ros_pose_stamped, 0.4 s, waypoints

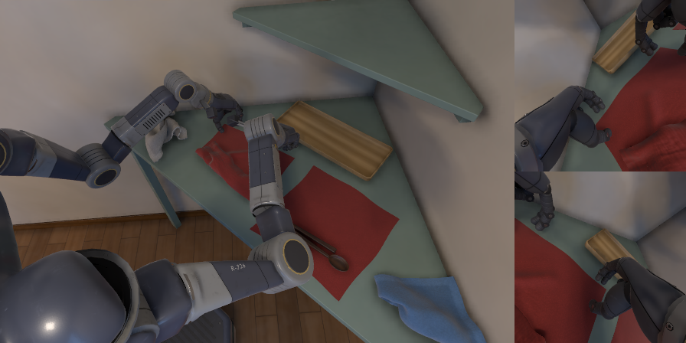R 633 -27 42, 0 1 -100, 98 20 0, 40, tips 15 19 124, 24 74 125, 6 74 125, -10 40 66, -21 39 59. L 622 167 43, 0 0 -100, -98 22 0, 40, tips 15 -19 124, 24 -74 126, 7 -74 126, -10 -40 66, -22 -39 59. Base. Camera 158 -403 776, 42 42 -81, 66 -75 -5
right_pose: {position: {x: 0.6335, y: -0.0270, z: 0.0424}, orientation: {x: -0.633, y: -0.774, z: -0.002, w: 0.003}}
right_gripper: {position: 0.0399}
right_thumb: {thumb_x: 0.0151, thumb_y: 0.0192, thumb_z: 0.1240}
right_index: {index_x: 0.0239, index_y: 0.0740, index_z: 0.1251}
right_middle: {middle_x: 0.0062, middle_y: 0.0743, middle_z: 0.1252}
right_ring: {ring_x: -0.0098, ring_y: 0.0400, ring_z: 0.0657}
right_little: {little_x: -0.0210, little_y: 0.0394, little_z: 0.0593}
left_pose: {position: {x: 0.6219, y: 0.1669, z: 0.0427}, orientation: {x: -0.626, y: 0.780, z: -0.001, w: 0.002}}
left_gripper: {position: 0.0400}
left_thumb: {thumb_x: 0.0151, thumb_y: -0.0192, thumb_z: 0.1242}
left_index: {index_x: 0.0236, index_y: -0.0741, index_z: 0.1256}
left_middle: {middle_x: 0.0066, middle_y: -0.0743, middle_z: 0.1256}
left_ring: {ring_x: -0.0096, ring_y: -0.0401, ring_z: 0.0661}
left_little: {little_x: -0.0216, little_y: -0.0388, little_z: 0.0591}
base: {forward: 0.0000, left: 0.0000, turn_left: 0.000}

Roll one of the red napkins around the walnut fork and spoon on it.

right_pose: {position: {x: 0.6348, y: -0.0218, z: 0.0206}, orientation: {x: -0.633, y: -0.774, z: -0.002, w: -0.001}}
right_gripper: {position: 0.0397}
right_thumb: {thumb_x: 0.0153, thumb_y: 0.0191, thumb_z: 0.1240}
right_middle: {middle_x: 0.0062, middle_y: 0.0743, middle_z: 0.1251}
right_ring: {ring_x: -0.0099, ring_y: 0.0399, ring_z: 0.0657}
right_little: {little_x: -0.0206, little_y: 0.0395, little_z: 0.0594}
left_pose: {position: {x: 0.6146, y: 0.1735, z: 0.0212}, orientation: {x: -0.626, y: 0.780, z: -0.002, w: 0.002}}
left_gripper: {position: 0.0398}
left_thumb: {thumb_x: 0.0153, thumb_y: -0.0191, thumb_z: 0.1243}
left_index: {index_x: 0.0235, index_y: -0.0742, index_z: 0.1256}
left_middle: {middle_x: 0.0065, middle_y: -0.0743, middle_z: 0.1256}
left_ring: {ring_x: -0.0097, ring_y: -0.0402, ring_z: 0.0655}
left_little: {little_x: -0.0211, little_y: -0.0389, little_z: 0.0584}
base: {forward: 0.0001, left: -0.0001, turn_left: 0.000}
